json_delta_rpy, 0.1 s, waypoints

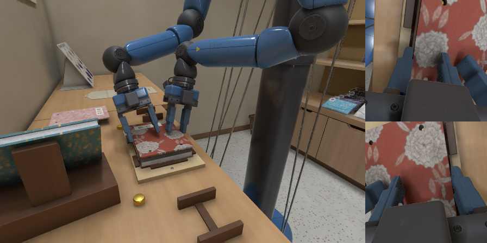R 378 139 62, -28 41 -87, 95 23 -21, 68. L 282 115 59, 21 31 -93, 93 22 29, 36. Base. Camera 348 662 323, -14 -90 -40, -99 16 0

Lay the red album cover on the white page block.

{"right": {"position": {"x": -3.8, "y": -1.3, "z": -3.7}, "rotation": {"roll": -0.3, "pitch": 1.1, "yaw": 0.2}, "grip": 0.70}, "left": {"position": {"x": 3.1, "y": -0.9, "z": -1.0}, "rotation": {"roll": 0.2, "pitch": -0.4, "yaw": 0.0}, "grip": 0.37}, "base": {"forward": 0.2, "left": 0.0, "turn_left": 0.0}}
